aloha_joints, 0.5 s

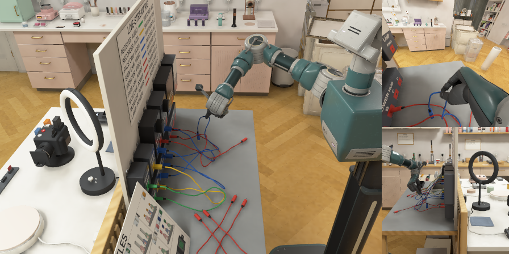R joints 104 52 -121 110 -112 111 16, 489 -345 143, 40 -34 -85, -63 -78 1, 0, tips 15 40 125, 17 52 126, 7 44 64, -10 43 57, -22 42 52. Torso joints 733. Base. Camera 576 896 972, 0 -81 -58, -100 3 -3
[1.813, 0.909, -2.104, 1.923, -1.953, 1.932, 0.272, 0.00, 0.015, 0.040, 0.125, 0.017, 0.052, 0.126, 0.007, 0.044, 0.064, -0.010, 0.043, 0.057, -0.022, 0.042, 0.052, 0.733, 0.000, 0.000, 0.000]

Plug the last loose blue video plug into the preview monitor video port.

[1.813, 0.909, -2.103, 1.925, -1.953, 1.934, 0.273, 0.00, 0.017, 0.057, 0.119, 0.020, 0.036, 0.120, 0.007, 0.045, 0.063, -0.010, 0.043, 0.056, -0.021, 0.042, 0.051, 0.733, 0.000, 0.000, 0.000]
